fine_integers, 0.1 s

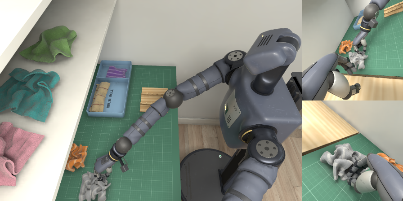R 669 192 796, 4 20 -98, 94 33 10, 0, tips 16 43 123, 23 54 125, 6 55 124, -10 42 56, -22 42 51. L 605 400 928, -5 -19 -98, -53 84 -14, 29, tips 15 -25 124, 23 -69 125, 7 -70 125, -10 -40 66, -22 -39 59. Base. Camera 427 546 1840, 3 -63 -78, -100 -5 0
66904,19249,79563,-17475,-24956,-2826,0,1607,4263,12280,2329,5360,12468,605,5514,12406,-994,4230,5628,-2187,4191,5117,60462,40019,92782,8341,-29148,2641,2948,1477,-2497,12391,2344,-6939,12537,666,-6952,12522,-981,-4021,6618,-2173,-3945,5903,0,0,0

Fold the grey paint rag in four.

66917,19267,79738,-17487,-24940,-2802,0,1611,4787,12071,2246,5012,12350,585,5246,12285,-1004,4321,5585,-2170,4180,5068,60507,39999,92762,8340,-29143,2641,2970,1488,-2476,12393,2341,-6943,12535,664,-6956,12519,-981,-4006,6652,-2129,-3960,5871,-8,0,1
